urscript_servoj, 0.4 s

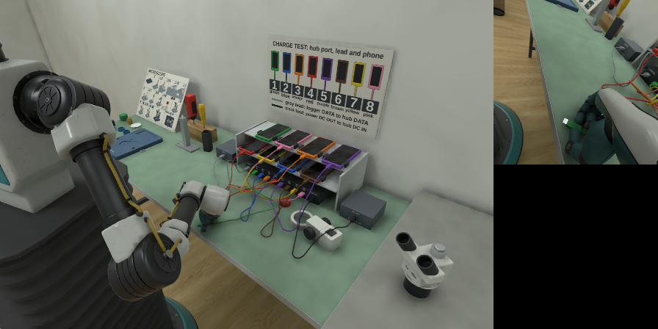R joints -32 39 122 52 -49 -15, 263 -261 745, -11 18 -98, 87 50 0, 1, tips 18 35 105, 18 58 107, 6 44 70, -10 40 63, -21 39 57. Torso joints 359. Base. Camera -350 -712 1442, 77 35 -52, 39 -92 -4
servoj([-0.5624, 0.6786, 2.1350, 0.9157, -0.8576, -0.2655])
rq_move(252)
set_thumb([0.018, 0.035, 0.105])
set_index([0.018, 0.058, 0.107])
set_middle([0.006, 0.044, 0.070])
set_ring([-0.010, 0.040, 0.063])
set_little([-0.021, 0.039, 0.057])
set_torso([0.359])
set_base([0.000, 0.000, 0.0000])

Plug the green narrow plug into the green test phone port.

servoj([-0.6262, 0.8424, 2.2337, 0.9117, -0.7869, -0.0997])
rq_move(255)
set_thumb([0.018, 0.043, 0.102])
set_index([0.020, 0.049, 0.103])
set_middle([0.006, 0.044, 0.065])
set_ring([-0.010, 0.041, 0.058])
set_little([-0.021, 0.040, 0.053])
set_base([0.000, 0.000, -0.0002])
